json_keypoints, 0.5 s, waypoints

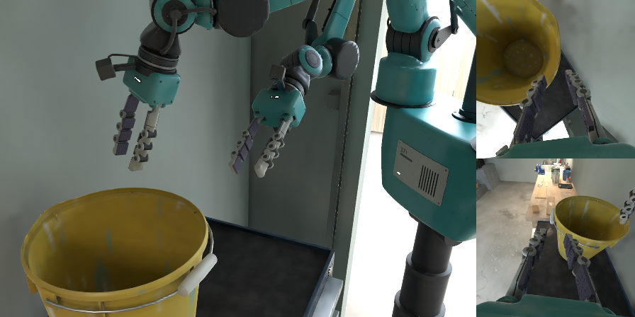R 614 136 1289, 67 60 -44, 61 -78 -14, 36. L 800 43 1299, 32 -11 -94, 36 -90 23, 40. Camera 891 794 1652, -32 -83 -45, -93 36 0
{"right": {"points": [533.9, 64.2, 1341.6, 597.3, 158.0, 1293.0, 631.4, 114.3, 1285.4]}, "left": {"points": [760.7, 56.8, 1412.1, 810.3, 16.2, 1306.3, 788.8, 70.1, 1292.4]}}

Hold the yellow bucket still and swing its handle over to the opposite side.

{"right": {"points": [560.8, 98.6, 1280.8, 621.5, 193.8, 1231.7, 662.0, 164.5, 1256.7]}, "left": {"points": [786.3, 30.7, 1382.1, 829.1, 2.4, 1269.5, 825.9, 62.1, 1269.2]}}
